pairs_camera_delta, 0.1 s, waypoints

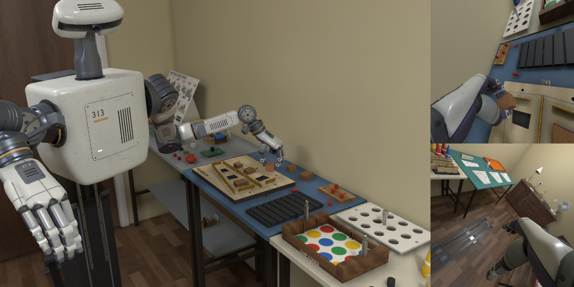R -271 157 731, 5 94 34, 76 18 -62, 96, tips 15 -12 123, 21 106 124, 4 106 125, -13 107 122, -28 104 102. L 220 81 1708, 1 91 41, -95 -11 28, 29, tips 15 -24 124, 23 -68 125, 6 -67 126, -10 -42 56, -22 -42 51. Base. Camera 751, -5 -94 -34

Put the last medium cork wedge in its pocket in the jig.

R: position x=+0 y=+0 z=+0 | L: position x=-49 y=+0 z=+13 rotation rx=+1.4 ry=+14.7 rz=+6.3 grip=-14 thumb thumb_x=+2 thumb_y=-17 thumb_z=-5 index index_x=-1 index_y=+7 index_z=-2 middle middle_x=+0 middle_y=+9 middle_z=-3 ring ring_x=+0 ring_y=+0 ring_z=+0 little little_x=+1 little_y=+1 little_z=+1 | base forward=+0 left=+0 turn_left=+0.0
